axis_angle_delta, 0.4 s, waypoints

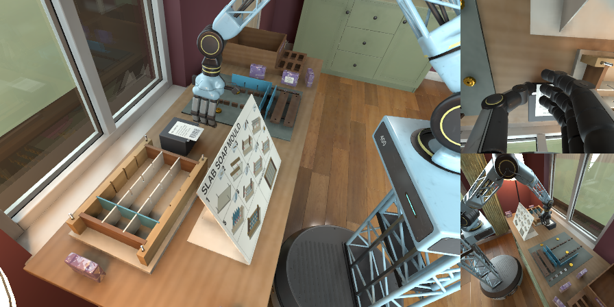R 687 -246 128, 4 9 -100, 22 97 10, 9, tips 0 -18 176, 30 16 178, 0 15 178, -30 15 178. Base. Camera 549 500 726, 4 -70 -72, -99 -12 6

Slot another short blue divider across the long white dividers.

position: -5.2 -14.3 0.1; rotation: -0.33 0.32 0.89 0.7; gripper: 0.9; thumb: 0.0 0.0 0.0; index: 0.0 0.0 0.0; middle: 0.0 0.1 0.0; ring: 0.0 0.0 0.0
base: 0.0 0.0 0.0
